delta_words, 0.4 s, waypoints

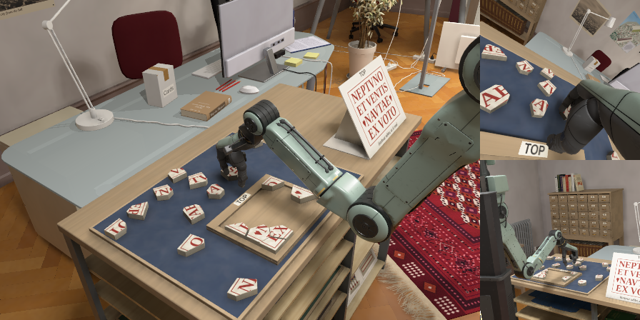R -57 701 995, 1 100 0, -57 0 82, 36, tips 19 18 149, 19 94 150, 8 52 89, -13 49 79. Base. Camera 777, -3 55 84, 100 5 0

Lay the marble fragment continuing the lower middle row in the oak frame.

R left 51 down 4 near 4 ccw 29 tipleft 1 close 1t500500500i500500500m500500499r500500499 B500500500
